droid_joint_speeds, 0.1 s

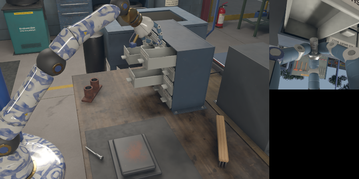R joints -46 34 19 36 -19 64 -65, 490 541 355, 49 55 -68, -60 78 20, 12, tips 0 -14 145, 13 7 145, -12 6 146. Torso joints 524. Camera 706 -448 729, -27 81 -53, 95 31 0

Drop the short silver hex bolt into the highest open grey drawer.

[0.02, 0.03, 0.00, 0.08, 0.00, -0.11, 0.01, 1.00, 0.000, 0.000, 0.000, 0.000, 0.000, 0.000, 0.000, 0.000, 0.000, 0.000]
